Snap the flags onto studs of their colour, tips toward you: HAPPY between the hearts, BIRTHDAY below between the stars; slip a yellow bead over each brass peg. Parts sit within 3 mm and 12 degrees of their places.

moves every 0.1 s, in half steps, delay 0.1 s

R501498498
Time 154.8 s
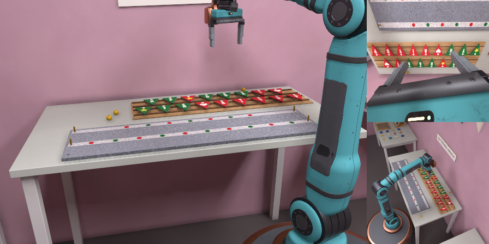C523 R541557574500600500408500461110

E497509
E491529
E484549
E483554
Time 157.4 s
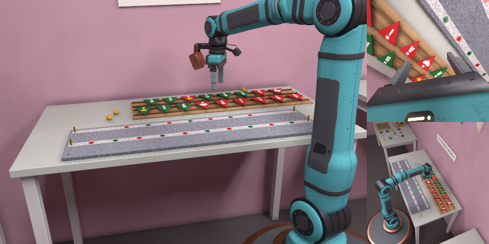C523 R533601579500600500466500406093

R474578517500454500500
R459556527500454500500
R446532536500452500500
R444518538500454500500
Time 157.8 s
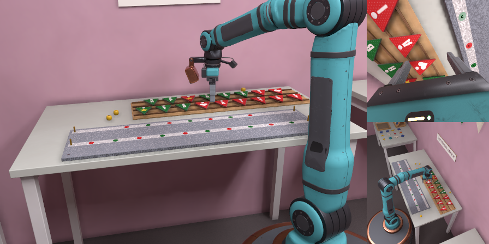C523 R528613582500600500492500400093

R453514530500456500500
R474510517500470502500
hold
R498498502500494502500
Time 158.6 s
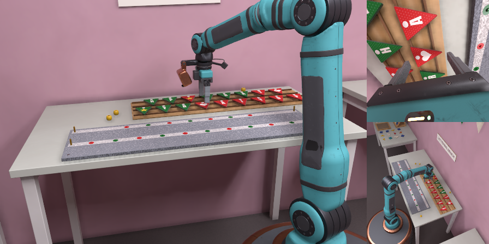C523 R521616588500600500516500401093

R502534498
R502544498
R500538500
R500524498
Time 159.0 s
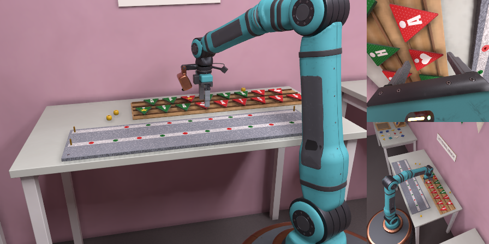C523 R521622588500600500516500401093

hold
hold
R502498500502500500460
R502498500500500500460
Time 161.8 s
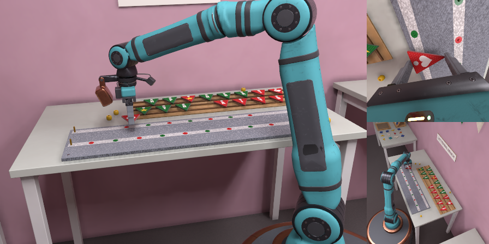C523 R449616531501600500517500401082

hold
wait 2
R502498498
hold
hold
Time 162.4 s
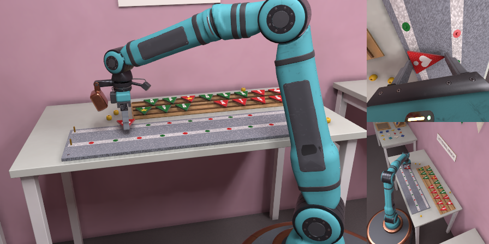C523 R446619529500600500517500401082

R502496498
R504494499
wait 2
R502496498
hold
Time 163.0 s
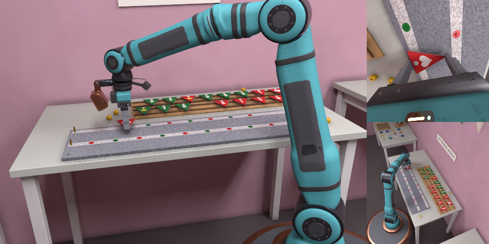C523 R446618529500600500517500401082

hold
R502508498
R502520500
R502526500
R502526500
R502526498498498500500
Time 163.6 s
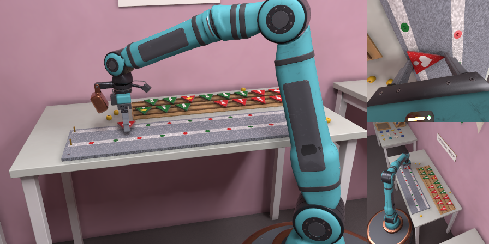C523 R446622529500600500517500401082

R502528498496498499500
R502520498
R502516498496500499500
R502506498498500500500
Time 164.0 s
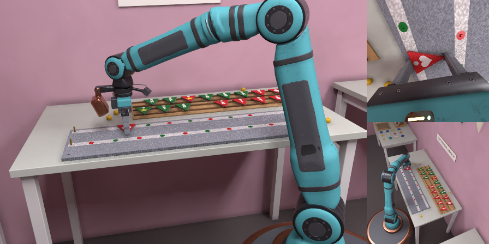C523 R446624529500600500518500402082

R502494498500500500500
R502492498
hold
hold
R502492498502500500511
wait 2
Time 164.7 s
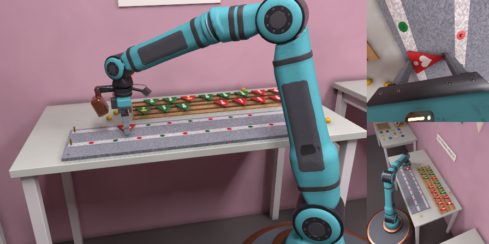C523 R446623529500600500518500402093

hold
R502494500
R504476501
R505458509
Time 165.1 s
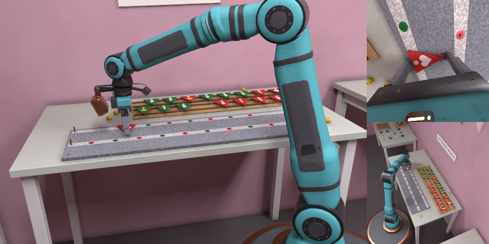C523 R446623529500600501518500402093

R513446541
R520448579
R529462613
R534478630500498500500
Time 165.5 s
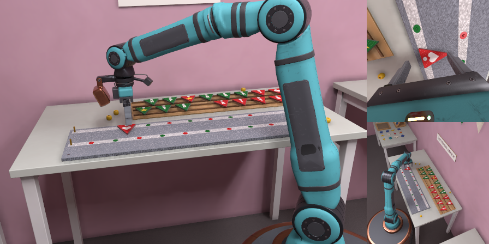C523 R448615537500600500518500402093

R536488639
R538492641
R538496643500498500500
R538496645
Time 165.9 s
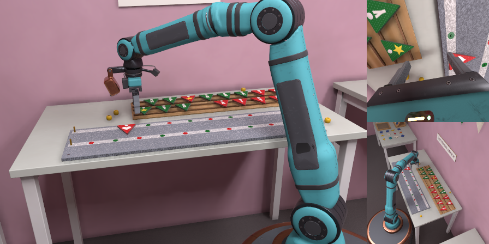C523 R453614559500600500519500402093

R538498644
R537498644502498500500
R538498642
R536500638502496500500
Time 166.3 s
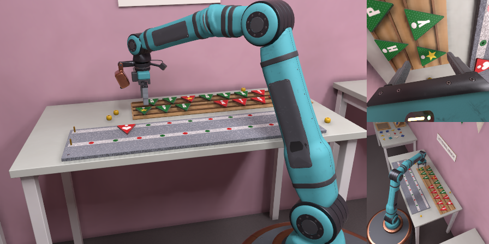C523 R459614583500600500520500402093

R530506616
R523512588
R516510552
hold
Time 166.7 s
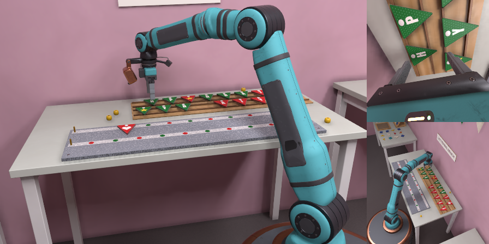C523 R464615603500600500521500402093

hold
hold
hold
R502516498
R500534500
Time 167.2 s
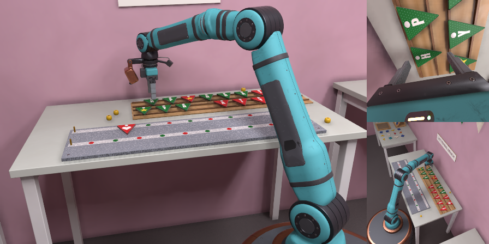C523 R464616604500600500521500402093

R500542500
R500536500
R502522498500498500500
hold
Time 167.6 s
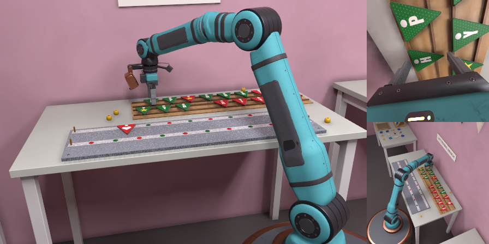C523 R464623604500600500521500402093

hold
R502498498500500500460
R502496498500500500460
R502496498500500500460
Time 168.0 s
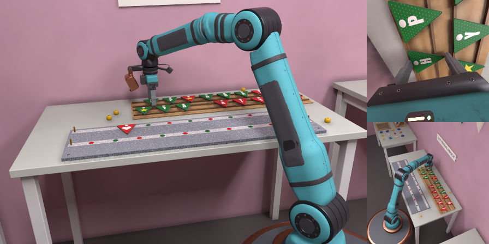C523 R464623604500600500522500402082

R502496500500500500490
R502494500500500500490
R502478498500500500490
R502460490
R503446458500502500500
R505444423
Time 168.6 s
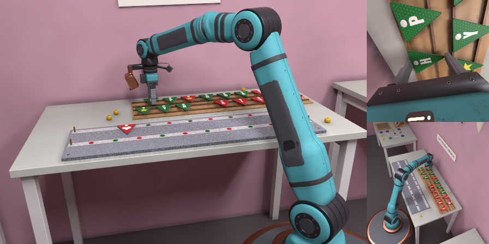C523 R464620603500600500522500402082

R506458389
R507474371500502500500
R507490362
R507496360
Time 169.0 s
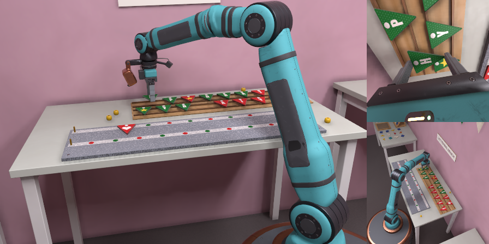C523 R464614588500600500521500402082

R507498358500502500500
R507496356
R507496356500502502500
R506498358498502502500
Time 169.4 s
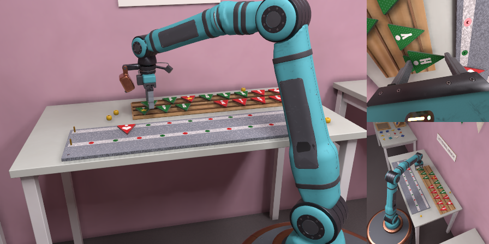C523 R465614563501600501520501402082

R508502359498504502500
R506508367
R507518391
R506526424500502500500
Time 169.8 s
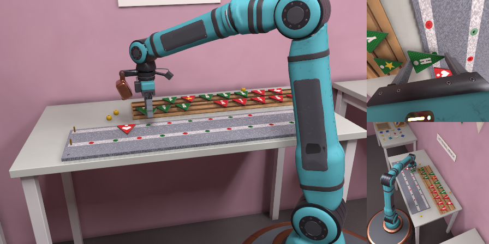C523 R466615540500600501518501402082

R504522458
R504512480
hold
hold
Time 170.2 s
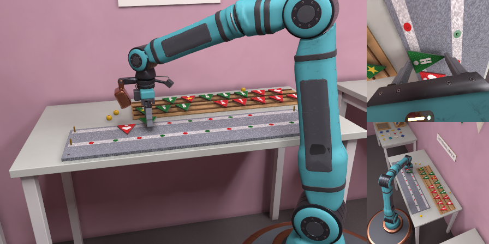C523 R466618533500600501517500402082

hold
hold
R500508500
R500520500
R500526500
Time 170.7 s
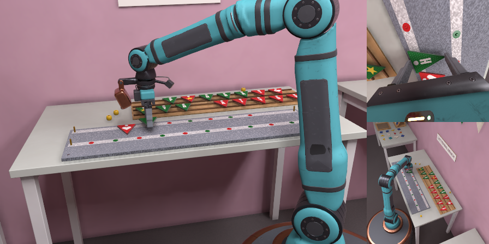C523 R466619533500600501517500402082

R502524498
R502526498498500500500
R502528498496500499500
R502522498
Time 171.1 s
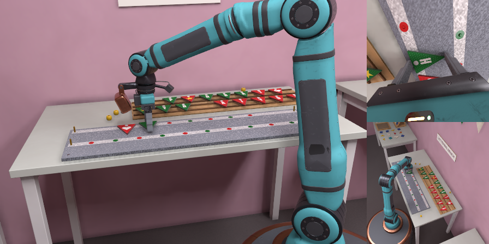C523 R466623533500600500517500402082

R502516498496500499500
R502506498498500500500
R502496498500500500500
R502494498
R502492498
R502492498502500500500
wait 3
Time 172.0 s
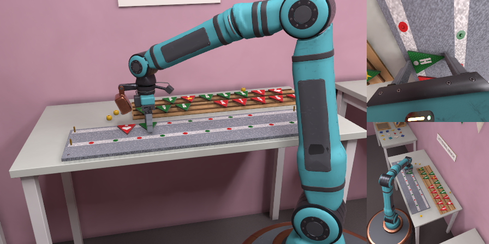C523 R466624533500600500517500402082

R502496498500500500500
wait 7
R502498498500500500511
hold
hold
hold
R502492500
R504472501
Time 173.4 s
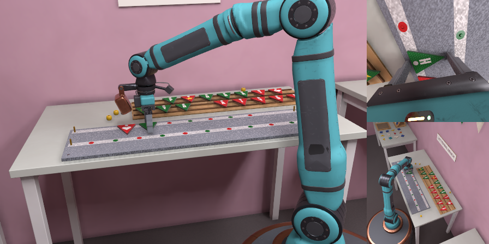C523 R466624533500600500517499402093

R511452506502500500500
R536444525
R565446548
R591462569
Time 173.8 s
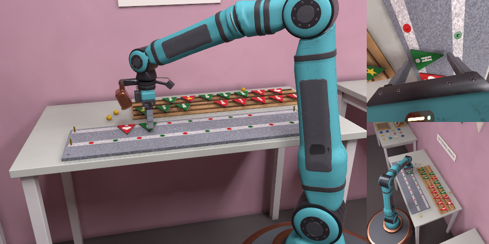C523 R469617535500600500517500402093

R606476579
R611490582
R613496585
R615498585
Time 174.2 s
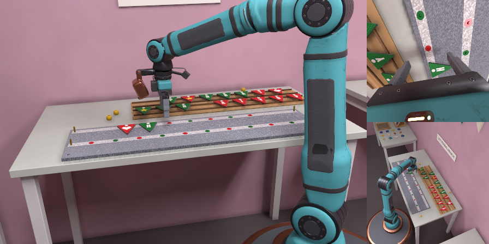C523 R485614548500600500517500402093

R615498585
R617498586
R617498585
R617498585
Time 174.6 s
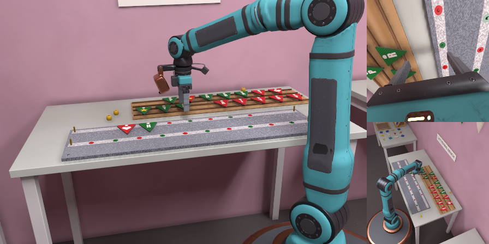C523 R501614560500600500517500402093

R615498585
R615498585
R613500585500502500500
R613500585
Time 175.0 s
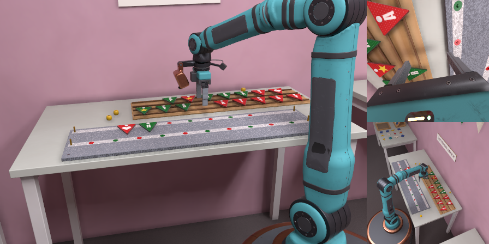C523 R522613576500600500517500402093

R608504582
R592508568
R570512552
R542510529
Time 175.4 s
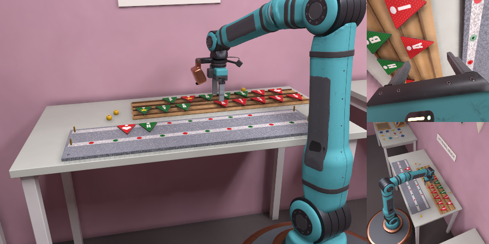C523 R539614589499600499516500401093

R520506513
hold
hold
hold
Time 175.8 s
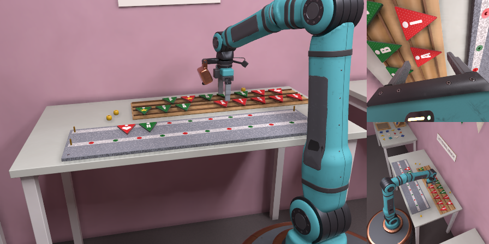C523 R542616591500600500516500401093

hold
hold
hold
R498498498
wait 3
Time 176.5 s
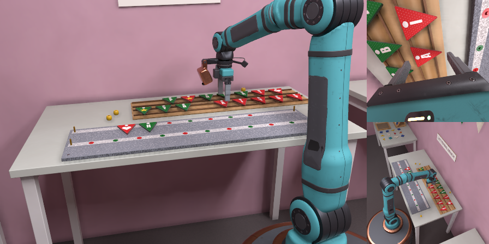C523 R542616591500600500517500401093

R500500500
R500516500
R500532500
R500540498
R500538498
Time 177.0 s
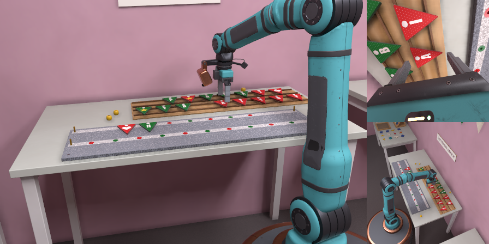C523 R542619592500600500517500401093

hold
R500510498
hold
R502500498500500500460
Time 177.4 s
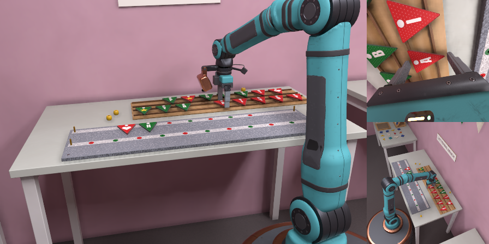C523 R542623591500600500517500401093

R502498498500500500460
R500498498500500500460
R500498498500500500490
R500496498500500500490
R500480498500500500490
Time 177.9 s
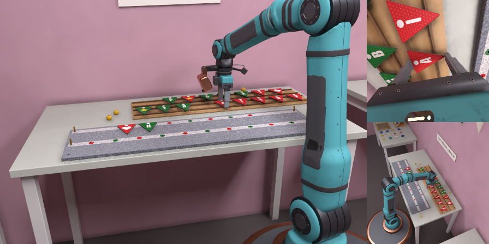C523 R542623591500600500517500401082

R495460493
R474446473
R450444449
R427460425
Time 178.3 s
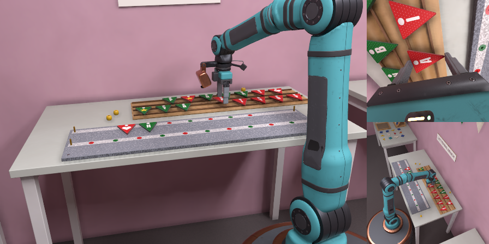C523 R540617589500600500516500401082

R413476413
R408490406500498500500
R404496405
R405498403
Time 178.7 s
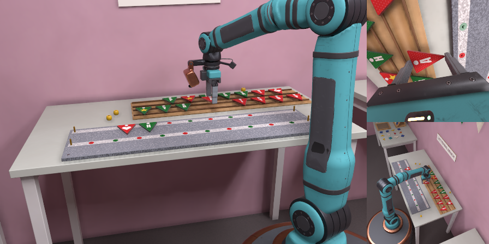C523 R526614576501600500517500401082

R405498402
R405498402
R403498402
R403500404
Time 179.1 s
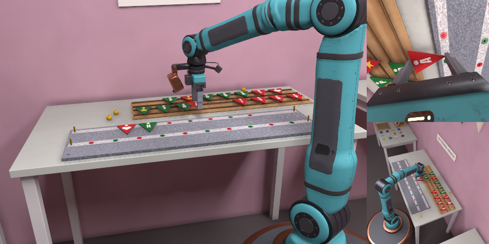C523 R510614560501600501517501402082

R403500404
R405504404
R410508409
R428520426
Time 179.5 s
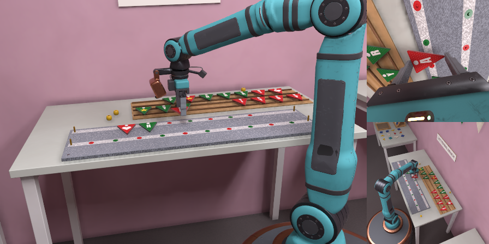C523 R493614543501600501517501402082

R450528449
R473524471
hold
hold
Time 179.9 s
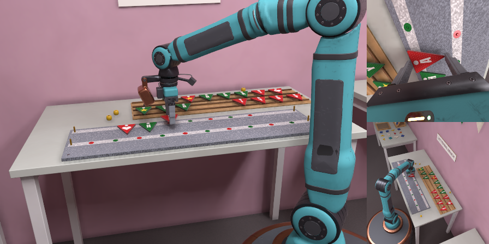C523 R486618536500600500517500402082

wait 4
R504496501
hold
hold
R502498498
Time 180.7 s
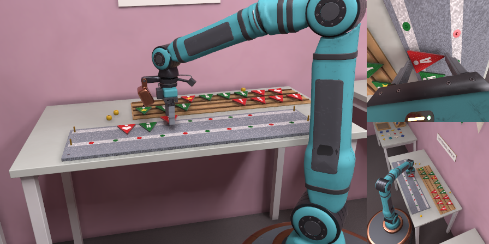C523 R486618536500600500517500402082

R502498498
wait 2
R502508498
R502518498
R500524498
R500524500
R502526500498500500500
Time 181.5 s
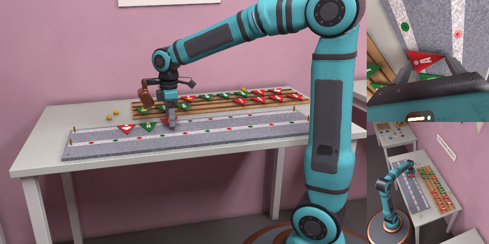C523 R486621536500600500517500402082

R502528500496500499500
R502522498
R502518498
R502506498498500500500
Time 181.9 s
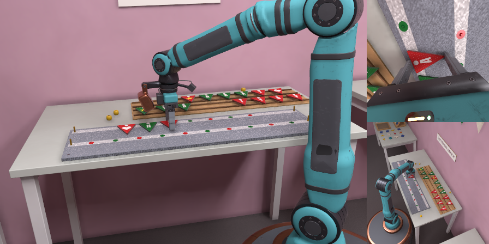C523 R486624536500600500517500402082

R502496498502500500500
R502492498
hold
hold
R502496498500500500500
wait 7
R502498498500500500511
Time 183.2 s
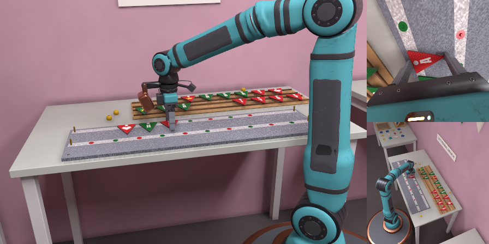C523 R486624536500600499517499402082

hold
hold
R502484500502500500500
R501462504
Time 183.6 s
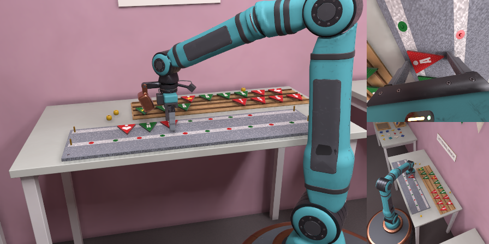C523 R486624536500600499517499402093

R501446527
R502444559
R501456596500498500500
R501472620
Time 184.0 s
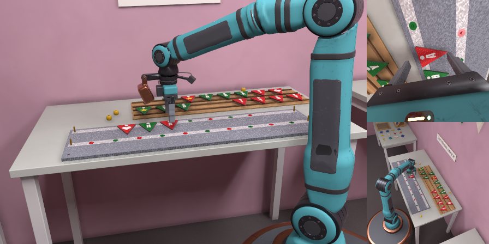C523 R486616542500600500517500402093

R501486632500496500500
R502494635
R501496636
R502496637502498500500
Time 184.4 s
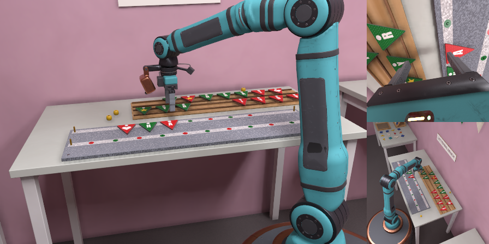C523 R485614566500600499519499402093

R501498639502498500500
R501498639
R501498637502498500500
R501500635502496500500
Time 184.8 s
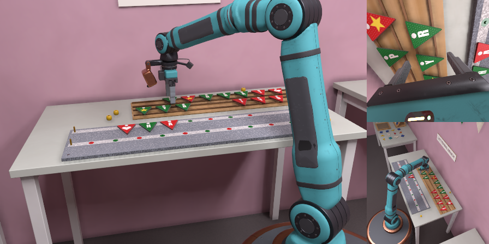C523 R485614589500600500520500402093

R502504619
R502510597
R502510564500498500500
R503506533
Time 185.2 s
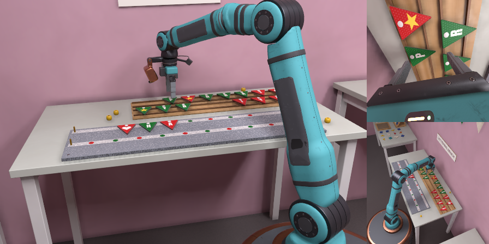C523 R485615605500600500522500402093

hold
hold
hold
R500516500
R500534498
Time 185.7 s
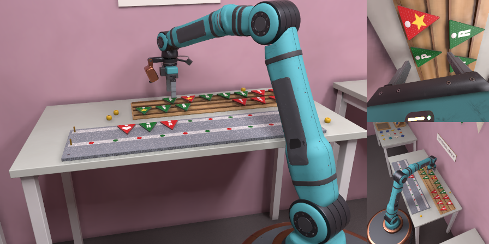C523 R485616608500600500522500403093

R500542498
R502536498
R502522498
hold
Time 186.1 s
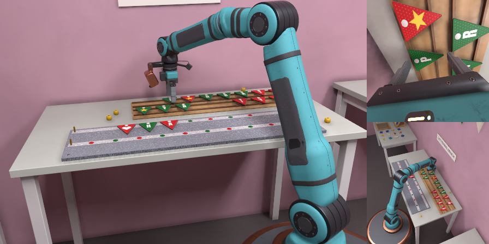C523 R485622608500600500522500403093

hold
R502498498502500500460
R502498500502500500460
R502498498500500500460
